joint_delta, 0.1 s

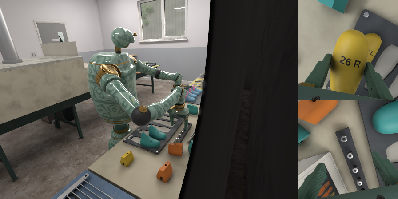R joints 60 40 -65 105 104 -118 37, 448 -193 113, 0 0 -100, -87 49 0, 81. L joints 61 38 -66 104 105 -120 88, 448 183 112, -1 1 -100, -20 -98 -1, 56. Torso joints 362. Base. Camera 412 -1033 625, -15 92 -37, 99 14 -6

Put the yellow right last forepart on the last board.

R474557552459496514223500 L511434448531494488566490 B500500500
